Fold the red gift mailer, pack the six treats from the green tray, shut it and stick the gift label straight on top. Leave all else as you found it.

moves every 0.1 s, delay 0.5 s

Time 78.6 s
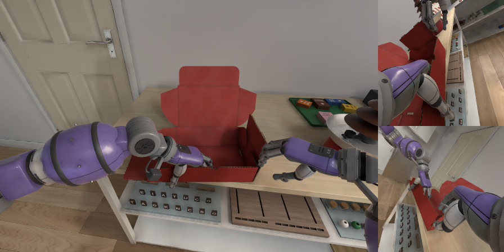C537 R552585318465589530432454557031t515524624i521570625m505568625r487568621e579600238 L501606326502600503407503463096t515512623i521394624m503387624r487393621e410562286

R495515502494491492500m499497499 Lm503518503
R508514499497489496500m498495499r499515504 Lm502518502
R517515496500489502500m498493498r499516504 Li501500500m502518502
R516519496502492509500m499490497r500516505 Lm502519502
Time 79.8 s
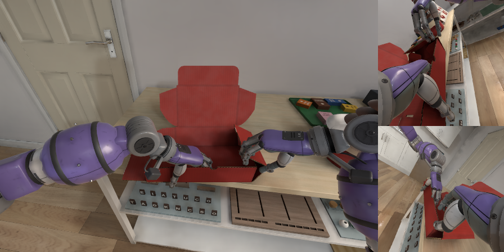C537 R544586322470594516414466538035t515524624i521570625m503578628r488562615e581592250 L501606326503600503407504465096t515513623i522395624m506395625r487393621e410562286

R499497500500500501500m500491493r501536507 Lm499511502
R498498499r500536506 Lt499499500m500510502
R498499498r499537504
R498498496m499485494r499537503 Li500499500m500509502
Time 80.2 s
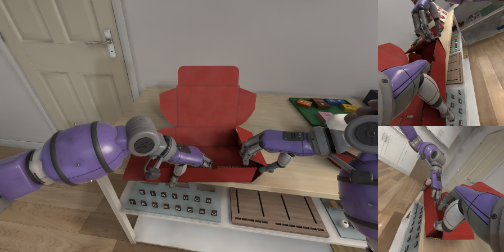C537 R544586322470594516414466538035t515523624i521570625m504576627r488560615e582592250 L501606326504600503406504465096t515513623i521396624m505397625r487393621e410562286

R499493489m499482494r498535502 Lt500499500m500508502
R501487480m500479494r498533502
R512489479499500501500m501476494r499531500 Li500501500m499507502
R525494485499501502500m501476494r500531500e522495483 Lm498504502
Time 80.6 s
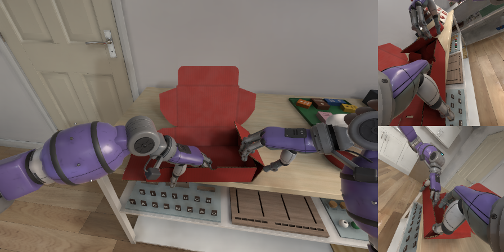C537 R544583322471594518414466538049t515516624i521578625m504582625r489567617e582592251 L501606326504600503406504465096t515511623i521395624m504397626r487393621e410562286

R533498491500502503500m501474494r500531499 Lm497501502
R537499493500503503500m501472493 Lt500501500m497499502
R536498493500503502500m501469491 Lm496498501
R538497493500503502500m501466490r501525497 Lm496496501
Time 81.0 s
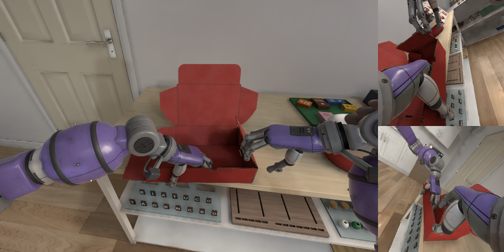C537 R544579317471594517414466539051t515516624i521578625m503585624r487575619e584591250 L501606325504600503406504466096t515511623i521394624m506399626r487393621e409562286

R538499504501502502500m501464488r502523497 Lt500499499m495496501
R539502521502499502500m500461487r503523497 Lt500500499m495501502
R539503532502497502500m499460486r503522497 Lt500500499m494508502
R540503534502497501500m499460486r502521497 Lt500499500m496514504
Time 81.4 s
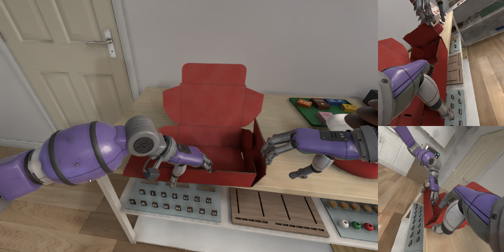C537 R557578313469593517417464544053t515516624i521578625m504589626r486581623e591590243 L501605325504600503406505466096t515511623i521395624m507401626r487393621e409562286

R529501524r503521498 Lt500498501m498517505
R514499510502499500500r503521498 Lt500497501m500520505
Rm497463486 Li500503501m501521504
Lt499499500m501523504
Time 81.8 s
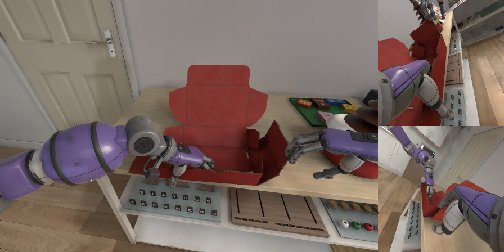C537 R572578315466592518420462546053t515516624i521578625m506590627r487582623e596586241 L501606325504600502406504466096t515510622i521394624m505383623r487393621e410562286

Rr503522499 Lt498500500i500504501m502525504
Lm503527504
Lm503528504
Rr504523499 Li501504501m503528503
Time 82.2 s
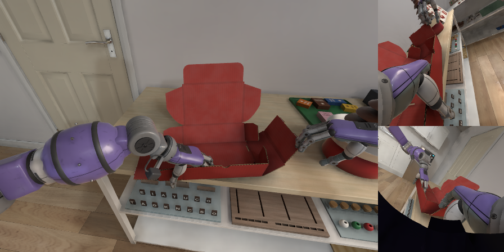C537 R582580325464592517420460544051t515516624i521578625m508586627r487579622e598579249 L501606325503600502406504465096t517510623i521393623m499382623r487393621e410562286

Rm496465486 Lt498499500i501505502m503527503
Li501506502m504527503
Lt498500500i500506502
Rm500505503r500497500 Lm503516502
Rm500518508r497483501 Li500503501m503514502
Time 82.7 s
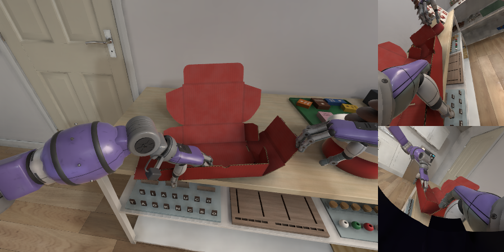C537 R582580325464591518420460544051t515516624i521578625m507585627r487578622e598579249 L502606326504600503406505465096t516508623i521396624m500389624r487393621e410562286

R500501500m501522509r497482501 Lm503513502
Rm501515505r499489500 Li500502501m503511502
Rm501509503r500494499 Li500501500m503510502
Lm503509502
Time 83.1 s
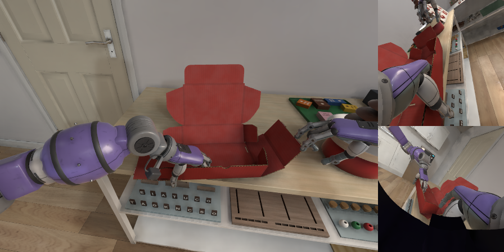C537 R583579325464591519420459543034t515516624i521578625m503551614r491600621e598579250 L501606326503600503406504465092t515508623i521402626m502401625r487393621e410562286

Rm500502500r500498500 Li500499499m503508502
Rm500501500 Li501495498m503507502
Li501492498m503505502
Li501491497m503504502
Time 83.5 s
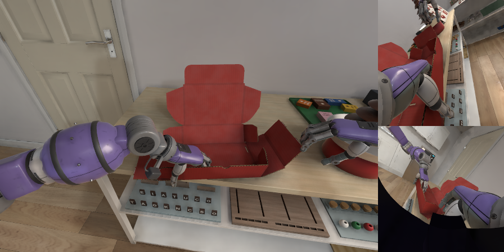C537 R583579325464591519419459543046t515516624i521578625m504575625r488581622e598579249 L501606326503600503407504464091t515508623i521403627m503400626r487393621e410562286

Li501491497m503504502
Lt500500499i501493497m503503501
Lt501500500i501492497m503502501
Lt500499500m503501501
Lt500499501i500493497m503500501
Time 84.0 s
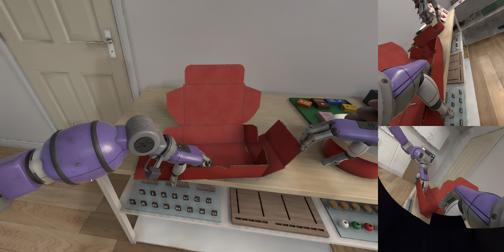C537 R583579325464591519419459543047t515516624i521578625m504578625r488578622e598579249 L501606326503600503407504464093t515508623i521401626m504399626r487393621e410562286

Lm503500501
L500509497m503499501
Lm503499501
Lm503498501
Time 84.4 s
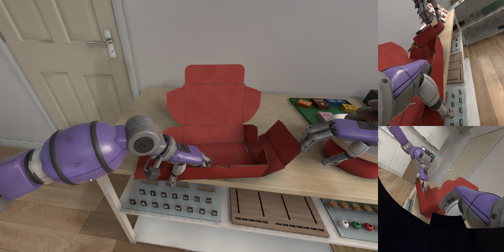C537 R583579325464591519419459543047t515516624i521578625m504578625r488578622e598579249 L501606326503600503407504464095t515508623i521397625m504398626r487393621e410562286

Lt500501499m503497501
hold
Lm503496501
Lt499500500m503495501
hold
Lm502494501
Lm502494500
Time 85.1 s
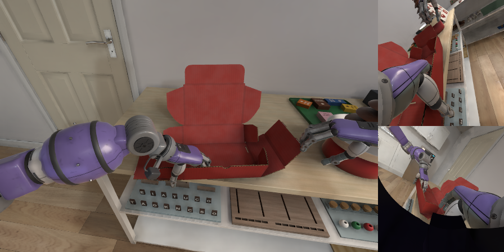C537 R583579325464591519419459543047t515516624i521578625m504578625r488578622e598579249 L501606326503600503407504464096t516507624i521394624m504397625r487393621e410562286

Lm502493500
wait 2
Lm502493500
hold
Lm502492500
hold
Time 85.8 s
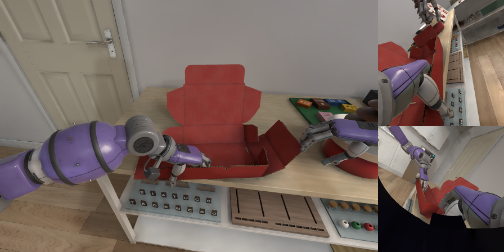C537 R583579325464591519419459543047t515516624i521578625m504578625r488578622e598579249 L501606326503600503407504464096t516507623i521394624m505395625r487393621e410562286

Lm501493500
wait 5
Lm500497500
hold
Lm500499500
Li501497498
Lm500500501
Lt500499500m500501501
Lm500502501
hold
Lm500503501
Lm500503502
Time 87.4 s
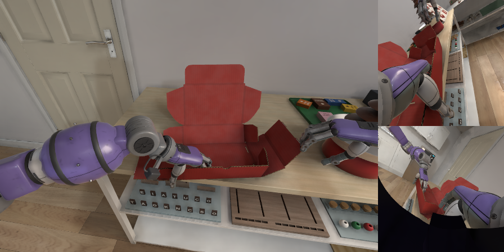C537 R583579325464591519419459543047t515516624i521578625m504578625r488578622e598579249 L501606326503600502407503465096t516508623i521394624m504390625r487393621e410562286

Lm500504502
hold
Li501496498m500505503
Li501495498
Li501495497m500506502
Li501495497m500506502
Lm500507502
R502500499t500495500i500504500m500505500r500505500 L501508500497499504500
R508498495499500500500t500490500i500510500m500511500r500510500 L507507501497495504500i501495497m500507502
R514499494498502500500t500488500i500512500m500512500r500512500e511494491 L511507503497492504500m499507502
R520505502498509498500e512494488 L513507504497491504500i500499500
R523511510498514496500e508498489 L513508505498490503500i499501500m498498501
R523513513498516496500 L513508505498490503500m498493501
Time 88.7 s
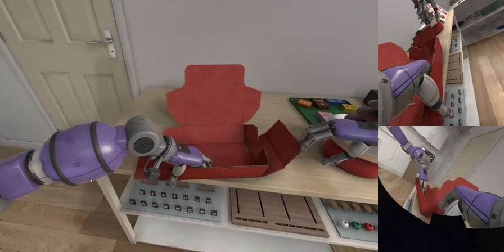C537 R583579325464591519419459543047t515516624i521578625m504578625r488578622e598579249 L501606326503600502406504465096t516507623i521394624m504391625r487393621e410562286

R518519515498515496500 L513508505497490503500m498489501
R505532519499513497500 L513507505497490503500t500501500m498487500
R493538520499511498500 L512507507498490503500t500504501m498484500
R489528514 L508508511498489503500m499483499
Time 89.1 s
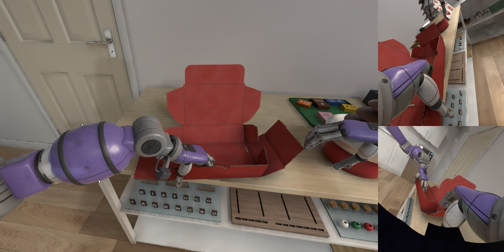C537 R587579324465592518421460546068t515506624i521589626m504589625r488589622e602577246 L504606326503600502410503457095t516507623i522393624m505402626r487393621e413563288

R489517509 L504509512498490502500t499504500m499484499
R490515508 L501510508
R492512507 L500509504m499493499
R495506504 Lm499497500
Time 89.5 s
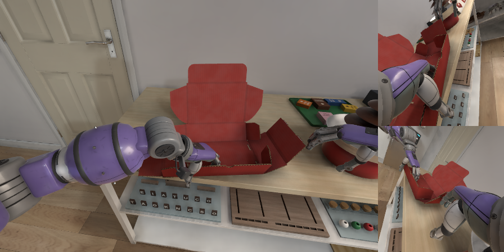C537 R596586330475594523431466564072t515503624i521591625m504590625r488591622e601579244 L510605328503600502417503444092t516507623i521394624m504405626r487393621e419565290

L499508500m499500500
Lm499503501
L499507500i500501501m499506502
R503501499 L499505500i500502501m499508502
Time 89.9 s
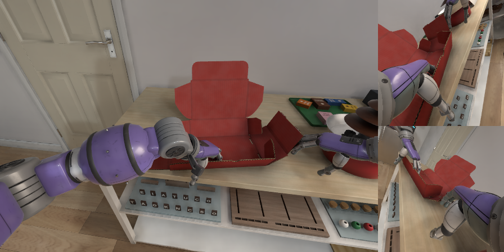C537 R591597335478595523435468569072t515503624i521591625m504590625r488591622e597583244 L513606332502600502426503433096t515512623i521394624m504389625r487393621e423567291

R509501494 L500502500499500501500i500501501m499509503
R512500491 L500494500500500500500m499511503
R507500494 L499481500m500512503
L500468501m501505501
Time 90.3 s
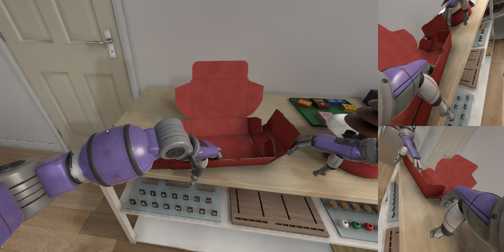C537 R590599336478595524435467569072t515503624i521591625m504590625r488591622e597584245 L513607333503600503426504433096t515512623i521394624m504384623r487393621e423567291

L500459505m501499499
L502462513499502501500i500498499
L506479524499508501500e511482511
L510495533499514500500e518487511
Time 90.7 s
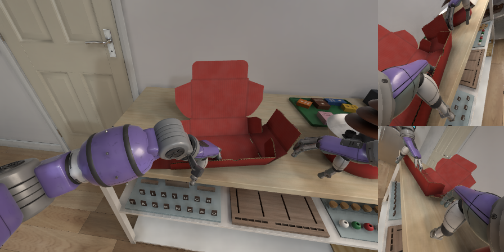C537 R593599333478595524435468569072t515503624i521591625m504590625r488591622e598584242 L513606332503600503426505433096t515512623i521395625m503391625r487393621e423567290

L512501537500516500500
L512502537500515500500
L512502537500515501500
L512508533500516501500
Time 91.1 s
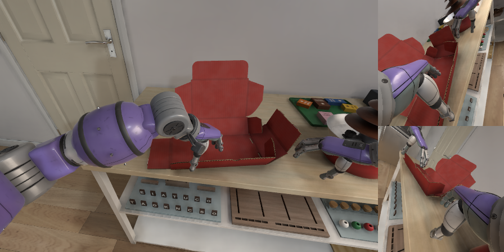C537 R593599333478595524435467569072t515503624i521591625m504590625r488591622e598584242 L513591335502600503425503434096t515512623i521397625m504395626r487393621e425560295

L511526525501517500500
L508538516501515500500
L503534507501508500500
L501524502
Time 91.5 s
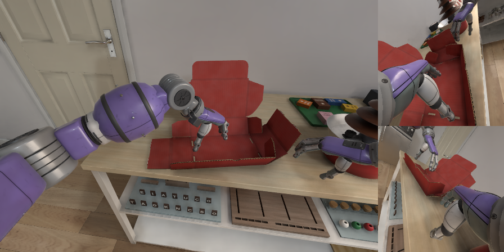C537 R593599333478595524435468569072t515503624i521591625m504590625r488591622e598584242 L518590350502600500412502452096t515512623i521398626m504394625r487393621e435555299

L499521500
L497517497
L490512491500503501500
L484511485499505502500m500499501
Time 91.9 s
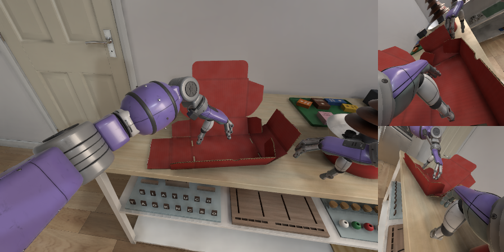C537 R593599333478595524435468569072t515503624i521591625m504590625r488591622e598584242 L523599361502600499403501475096t515512623i521398626m504394625r487393621e452555301

L480512482499505501500t504502500
L479511481499505500500t505502500i501495499m501504502e471509495
L480511481498505500500t506502500i501495498m501506501
L480511482498505501500t507502499i501495498
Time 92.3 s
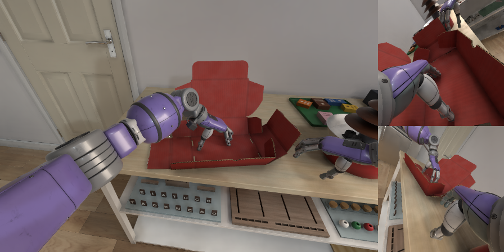C537 R593599333478595524435467569072t515503624i521591625m504590625r488591622e598584242 L523606362503600501403503476096t514513623i521398626m504394625r487393621e453558300

L480511481498506501500t508503500i500499500m502507502
L480511481498506501500m502508502
L480511481498505501500t507502500m503508502
L482511483498504501500m503509502
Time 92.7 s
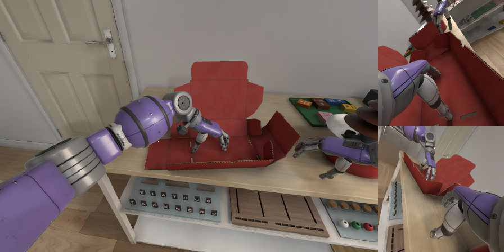C537 R593599333478595524435467569072t515503624i521591625m504590625r488591622e598584242 L517606355502600502401503484096t511511623i521397625m503389625r487393621e443561299

L489511489498503501500i500501500m503509502
Lm502510502
L496511497
Lt504500500m502509502
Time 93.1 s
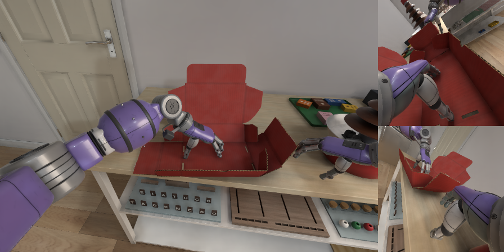C537 R593600333478595524435467569072t515503624i521591625m504590625r488591622e598584242 L510606348502600502400502492096t514512623i521393624m503390625r487393621e434563296

hold
Lt504499500m503510502
R500500500
R499499500 Lt504498500
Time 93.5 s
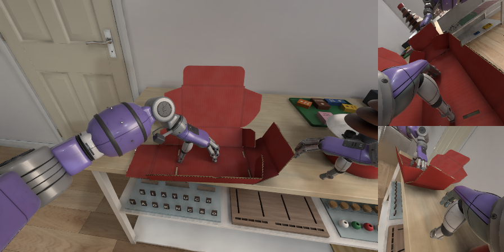C537 R593600333478595524435467569072t515503624i521591625m504590625r488591622e598584242 L507606345503600502400503496096t516513623i521395624m504392625r487393621e429564295

Lt504497500m502511502
Lt504496501
Lt506495501
Lt507494502m502512502
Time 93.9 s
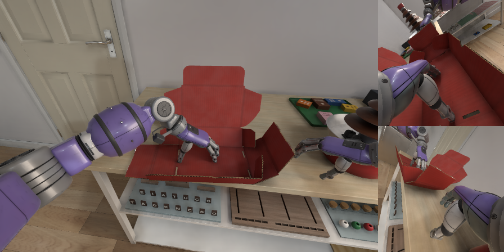C537 R593600333478595524435467569072t515503624i521591625m504590625r488591622e598584242 L507606344503600501400503496096t516514622i521394624m504392625r487393621e429564295

Lt506494502
L498509498t505494501
L499503499499500500500
L500496500500497500500t503495501m501512502
L501489500500492500500t502497501m500507502
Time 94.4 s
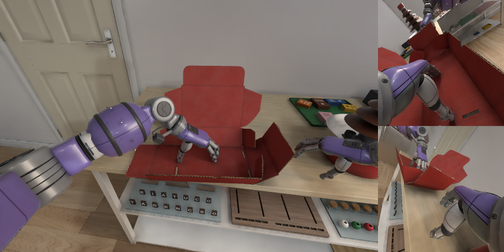C537 R593599333478595524435467569072t515503624i521591625m504590625r488591622e598584242 L507606344503600501400503496096t516513622i521394624m504392625r487393621e429564295

L503481500500488500500t498501501m499498500
L503479500499486501500t496503500m498491499
L503480500499486501500t496503500m498491498
L502480500499487501500t497503499
L501481496500487500500m500497499e492490501
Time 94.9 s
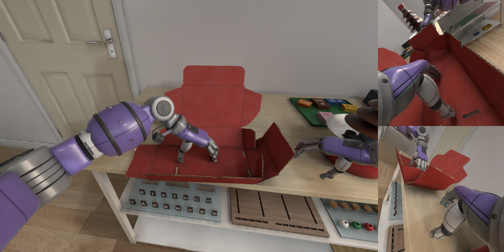C537 R593599333478595524435468569072t515503624i521591625m504590625r488591622e598584242 L507605344503600501400503495095t520508623i521394624m506402626r487393621e429563294

L498486487500486499500
L496489479501485498500
L496490477501485498500
L496490477501485498500
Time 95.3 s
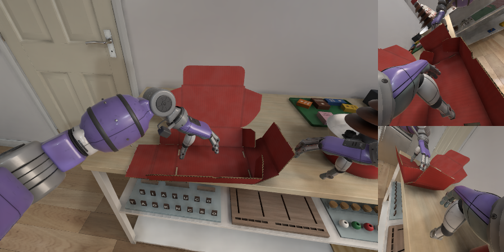C537 R593599333478595524435467569072t515503624i521591625m504590625r488591622e598584242 L508598344502600501402502479096t517510624i521394624m505398626r487393621e426560295

L496491477500485498500
L498493479500484498500
L504497484500484499500
L508501489500483500500
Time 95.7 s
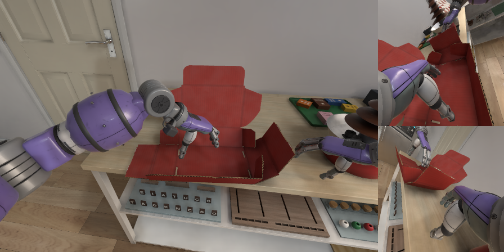C537 R593599333478595524435467569072t515503624i521591625m504590625r488591622e598584242 L507590339503600502410503456096t515512623i521394624m504394625r487393621e421558293

L510502490500483500500
L510502490500483500500e517503507
L510501490500483500500
L509509493498484501500
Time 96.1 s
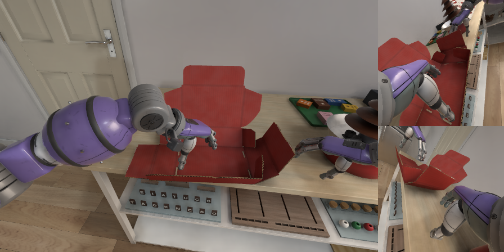C537 R593599333478595524435467569072t515503624i521591625m504590625r488591622e598584242 L506586330505600504423507436096t515512623i521394624m504394625r487393621e415559291

L508527496495486503500
L506539500494489503500
L503539503
L501533505499499501500
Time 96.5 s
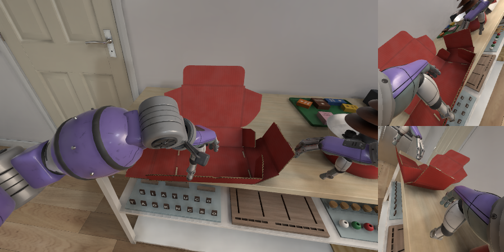C537 R593599333478595524435468569072t515503624i521591625m504590625r488591622e598584242 L509586325505600506439507421096t515512623i521394624m504394625r487393621e421561292

L500524503e499507495
R497499499 L499515501500503500500e495502497
R490497496500499500500 L495510502500509500500e488498497
R485495495 L493509503499514501500
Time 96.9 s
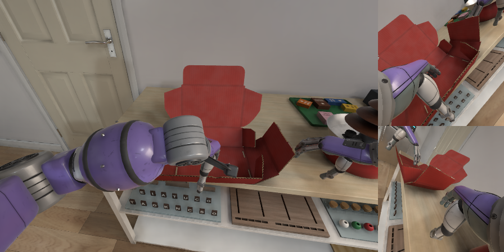C537 R593599333478595524435468569072t515503624i521591625m504590625r488591622e598584242 L513596323501600501461501408096t515512623i521394624m504394625r487393621e429566293

R483494494501498501500 L492508504498516501500t500499500
R483494494 L492508504497517501500m501498502
R484493494500498501500 L491508505496517501500
R487495496 L491508504496517502500m501497502
